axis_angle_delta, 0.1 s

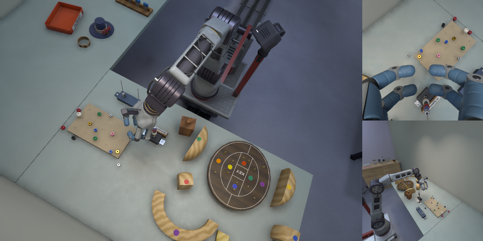R 876 -125 986, 34 -33 -88, -68 -73 1, 21, tips 18 -19 130, 18 18 130, -18 18 130, -18 -18 130. Base. Camera 1119 85 1781, -41 -8 -91, -45 89 12

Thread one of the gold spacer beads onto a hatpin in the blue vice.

position: 0.1 0.0 -1.0; gripper: 2.1; thumb: 0.0 0.0 0.0; index: 0.0 0.1 0.0; middle: 0.0 0.1 0.0; ring: 0.0 -0.1 0.0
